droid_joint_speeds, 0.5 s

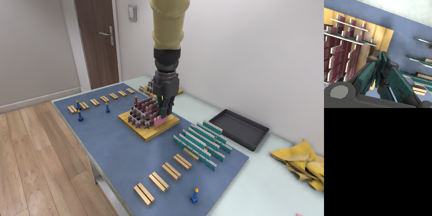R joints 145 3 6 105 -13 -38 45, 744 -192 886, 5 -3 -100, -53 -85 0, 1. Torso joints 505. Camera 232 -288 1229, 83 18 -53, 25 -97 6

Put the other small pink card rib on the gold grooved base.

[-0.02, -0.01, -0.01, 0.01, 0.01, 0.04, 0.02, 1.00, 0.000]
